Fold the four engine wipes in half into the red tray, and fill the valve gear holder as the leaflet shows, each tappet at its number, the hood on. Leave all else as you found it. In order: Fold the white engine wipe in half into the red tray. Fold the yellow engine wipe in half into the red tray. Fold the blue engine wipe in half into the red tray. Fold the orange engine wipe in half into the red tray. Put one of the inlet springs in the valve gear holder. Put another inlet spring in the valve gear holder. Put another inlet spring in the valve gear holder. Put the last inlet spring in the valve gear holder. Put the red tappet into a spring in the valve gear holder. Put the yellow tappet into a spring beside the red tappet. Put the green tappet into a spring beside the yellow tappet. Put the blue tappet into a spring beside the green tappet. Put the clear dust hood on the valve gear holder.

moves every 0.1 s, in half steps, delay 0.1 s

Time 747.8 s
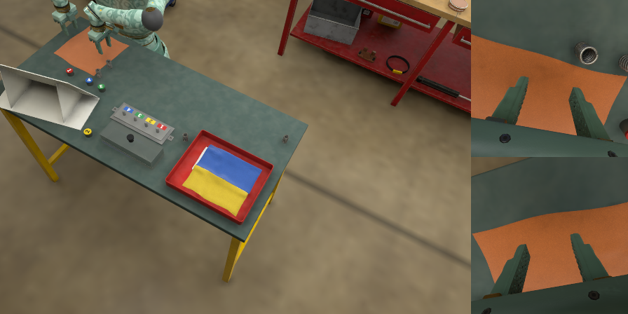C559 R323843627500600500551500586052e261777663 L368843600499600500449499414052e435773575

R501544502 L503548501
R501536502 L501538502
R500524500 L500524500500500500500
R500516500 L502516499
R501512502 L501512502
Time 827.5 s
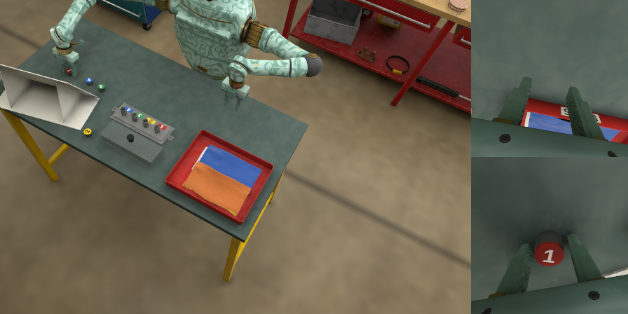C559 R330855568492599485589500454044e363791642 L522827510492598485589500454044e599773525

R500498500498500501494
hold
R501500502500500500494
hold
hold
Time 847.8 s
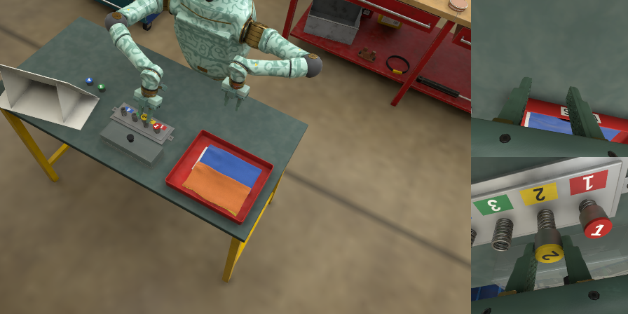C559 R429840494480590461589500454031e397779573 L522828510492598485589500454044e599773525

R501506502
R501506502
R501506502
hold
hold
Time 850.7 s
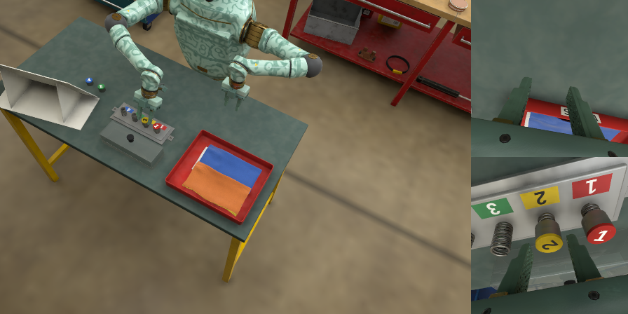C559 R429841495480590461589500455043e397780573 L522827510492598485589500454044e599773525

R500478500
hold
hold
hold
R501484502
R501472502
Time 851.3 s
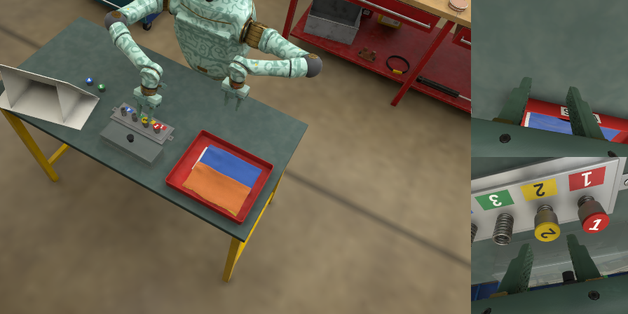C559 R429837494480590461589500455043e397778573 L522828510492598485589500454044e599773525

R498476505502502499500
R493484512505502497503
R481488529507500496500
R472490547508500494500
R462492563508500494500
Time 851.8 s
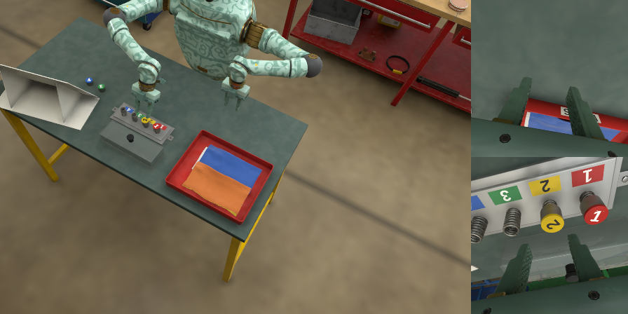C559 R427832498481591464589500454046e394775576 L522828510492598485589500454044e599773525

R451494573509500496500
R446496580509500496500
R447498582509500496503
R448498579512500496500
R448500575512500496500
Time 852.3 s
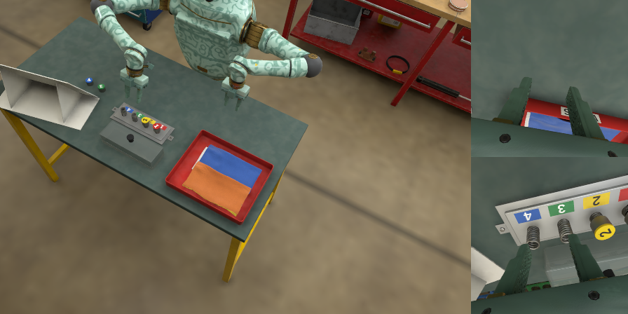C559 R414831517486595471589499454049e379773592 L522828510492598485589500454044e599773525

R451502567509500496500
R451504558507500496500
R448506553
R446510549505500497500
R443514546505500497500
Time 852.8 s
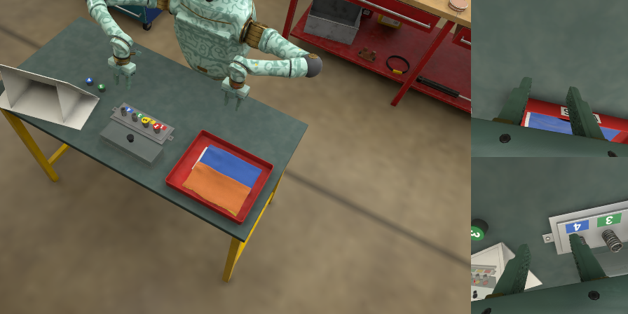C559 R399832534489597477589500454049e369774609 L522828510492598485589500454044e599773525

R439516544506500499500e484508553
R437518540506500499500
R436518538505500497500
R441518534505502497500
R447518528
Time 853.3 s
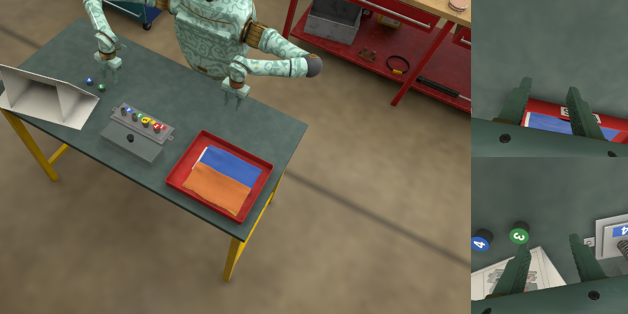C559 R383837546491598482589500455049e364778624 L522827510492598485589500454044e599773525

R459514520502500499500
R471510514502500499500
R486504507
hold
hold
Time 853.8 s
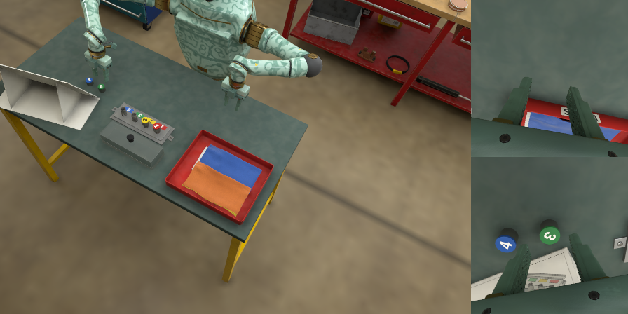C559 R373840550492598484589499454049e363782630 L522827510492598485589500454044e599773525

hold
hold
R499508498
R497518495
R496524491
R496528491
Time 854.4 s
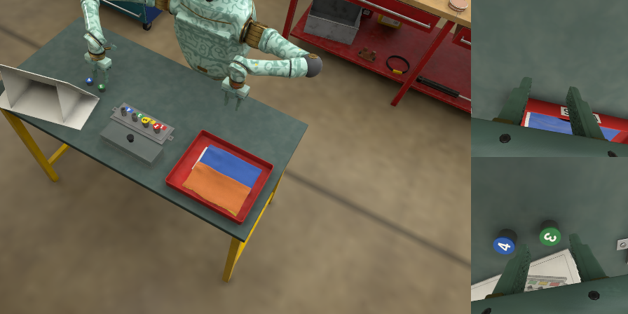C559 R372843549492598484589500454049e363782629 L522827510492598485589500454044e599773525

R496530493
R497530495
R497532495
R497532495
R498526496
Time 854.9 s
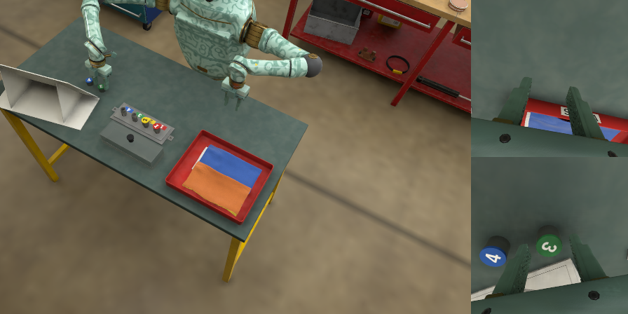C559 R371852547492598484589500454049e363786627 L522827510492598485589500454044e599773525

R499520498
R500510500
hold
hold
hold
R500500500500500500494
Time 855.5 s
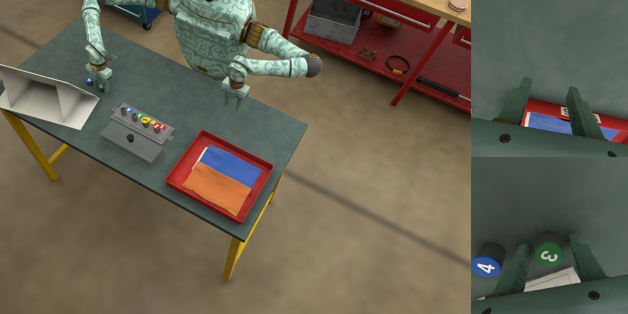C559 R371855547492598484589500454049e363788625 L522827510492598485589500454044e599773525

hold
R500500500500500500494
R501498502
R501498502500500500494
hold
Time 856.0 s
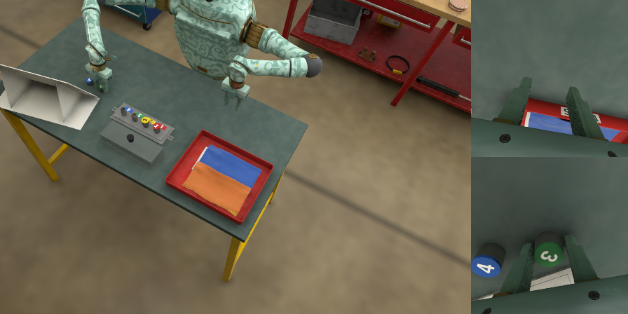C559 R371855547492598484589500454032e363788625 L522827510492598485589500454044e599773525

R500500500500500500494
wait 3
R500500500500500500494
hold
hold
R500488500
R500474500
R501458502
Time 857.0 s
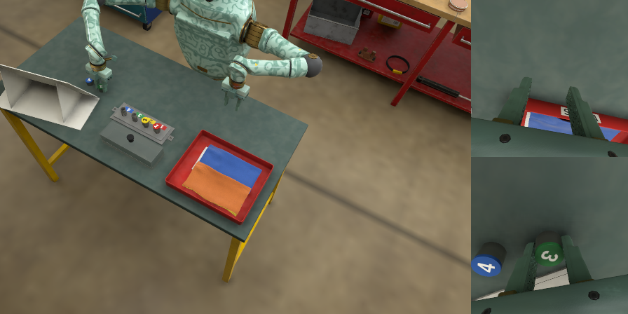C559 R371854547492598484589500454031e363787625 L522828510492598485589500454044e599773525

R504446500
R511442495
R520442490
R536444482
R552448474
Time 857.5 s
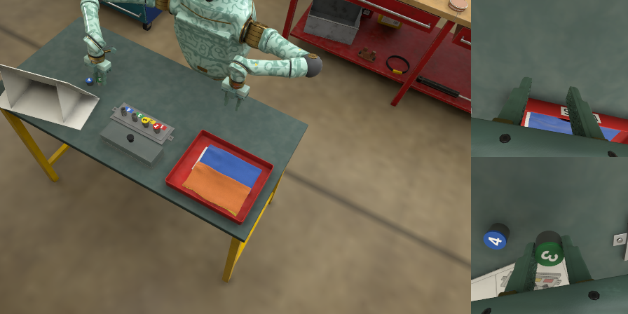C559 R373841546492598484589500454031e364782625 L522827510492598485589500454044e599773525

R556464468e514470455
R553480463e516472452
R551492459e518484446
R549498456
R550500453
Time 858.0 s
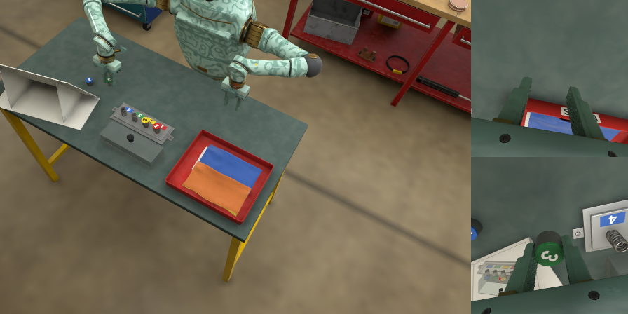C559 R387832536492599485589500454031e368775613 L522827510492598485589500454044e599773525

R551498450
R552500447
R552502447
R549502447
R549500447
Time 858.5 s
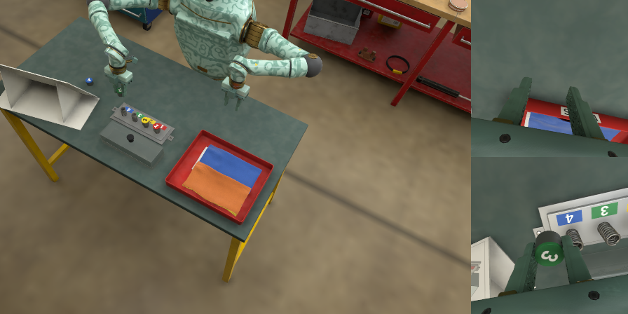C559 R401833522492599485589500454031e376774596 L522827510492598485589500454044e599773525

R547500446
R541504448
R534510452
R525516456
R516516465
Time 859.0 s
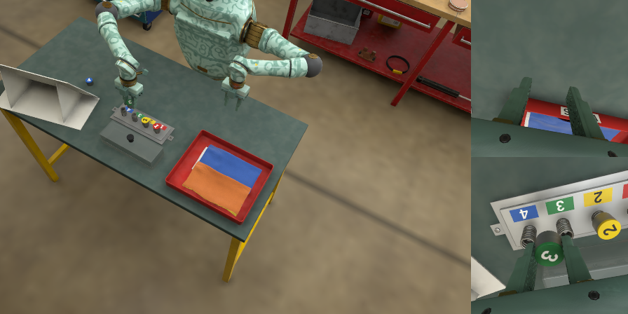C559 R413834508492599485589500454031e387775582 L522828510492598485589500454044e599773525

R511512477
R504504489
hold
hold
R501500502
